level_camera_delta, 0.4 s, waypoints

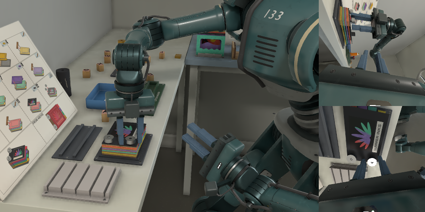R -64 457 806, 0 100 0, 98 0 21, 34. L 82 425 778, -70 -34 63, 33 -93 -14, 24. Base. Camera 517, 1 42 91, 100 -2 0

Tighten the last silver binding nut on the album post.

R500500500500415500500
